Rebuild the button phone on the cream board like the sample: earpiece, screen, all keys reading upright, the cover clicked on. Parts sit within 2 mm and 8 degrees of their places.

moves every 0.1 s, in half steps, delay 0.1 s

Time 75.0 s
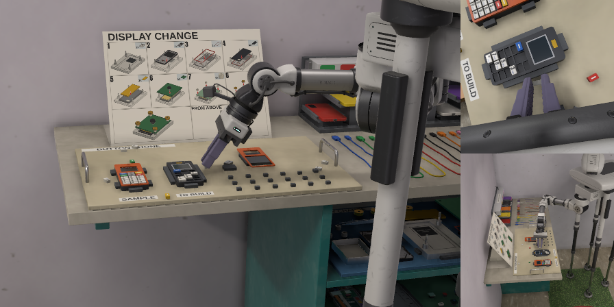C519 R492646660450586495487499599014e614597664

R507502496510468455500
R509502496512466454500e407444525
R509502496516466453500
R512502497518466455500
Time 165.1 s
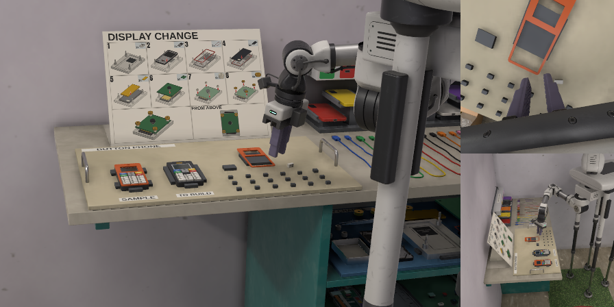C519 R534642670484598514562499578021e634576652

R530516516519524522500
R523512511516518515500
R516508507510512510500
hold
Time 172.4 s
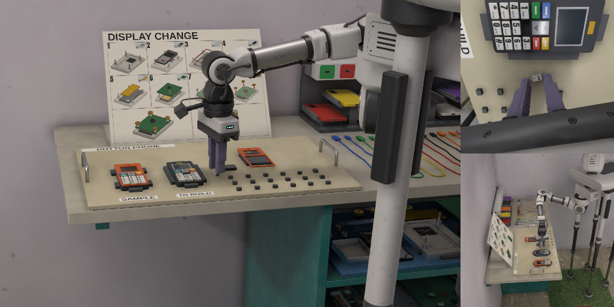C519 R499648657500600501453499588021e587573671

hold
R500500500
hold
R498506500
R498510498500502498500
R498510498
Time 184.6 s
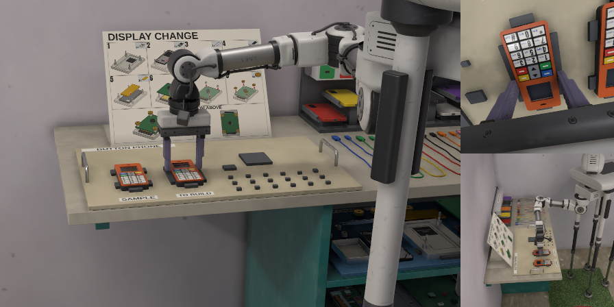C519 R480648657500600501403501474067e569579672

R500496502
R498490509
R498488509500500500473
hold
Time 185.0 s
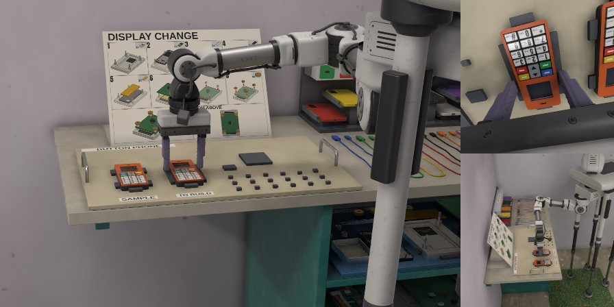C519 R480647658500600501403500474065e569579672

R500498502
hold
hold
hold
R498506500
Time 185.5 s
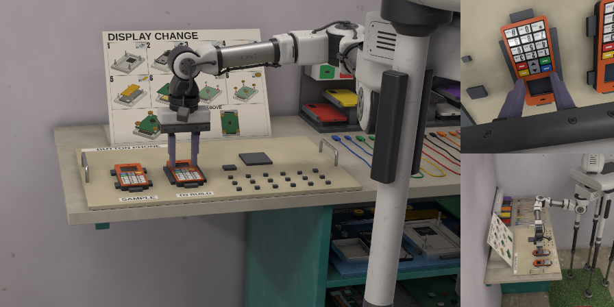C519 R480646659500600501403500474038e569578672

R498510500
R500514500
R500514500
R500518500
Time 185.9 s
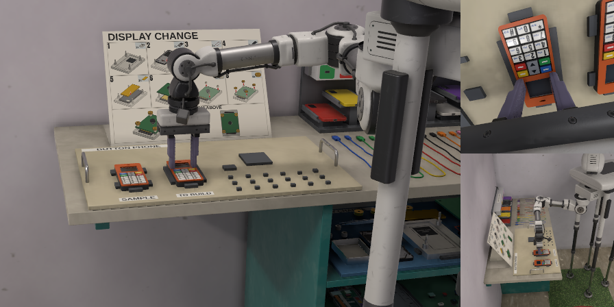C519 R479647659500600501403500474038e569579672

R500522500
hold
R502522500
hold
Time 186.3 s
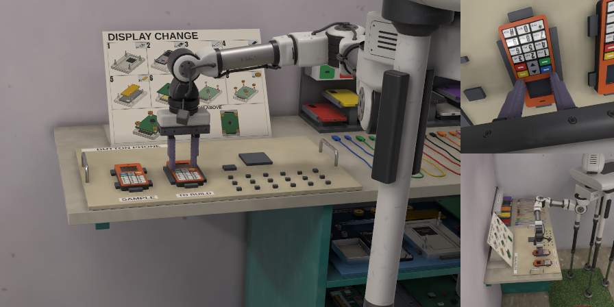C519 R480648659500600501403500474038e569579672

hold
R500512498
R500500498500500500540
R501484496500500500540
R502466491500500500540
R506444482500500500534
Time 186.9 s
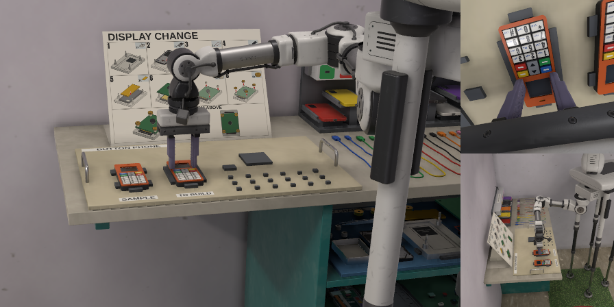C519 R480647658500600501403501474046e569578672

R508430472
R510424463
R513426458
R510440465
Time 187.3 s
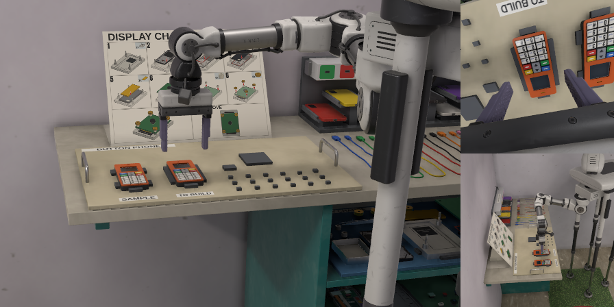C519 R481633653500600501403500474080e570571671

R508458473
R503478485
hold
hold
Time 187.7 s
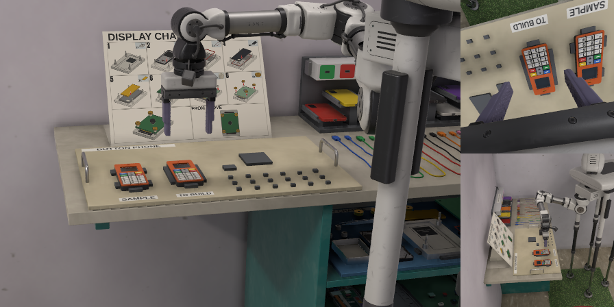C519 R483623647500600501403500474080e570566670

hold
hold
hold
hold
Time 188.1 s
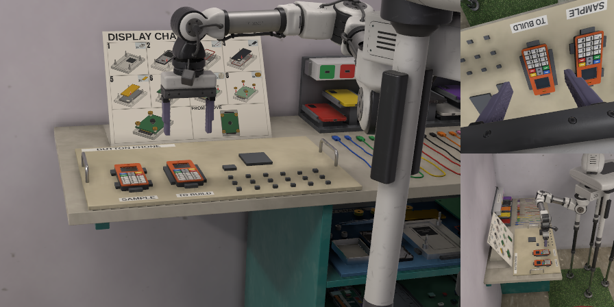C519 R483623647500600501403500474080e570566670

hold
hold
hold
hold
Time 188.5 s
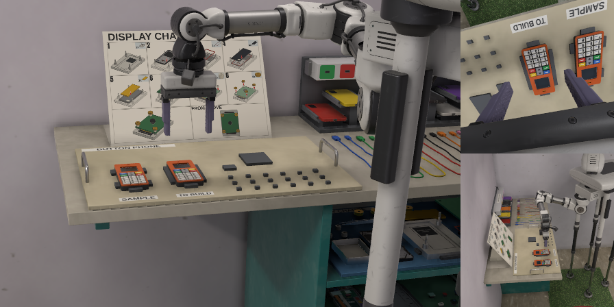C519 R482623647500600501403500474080e570566670

done
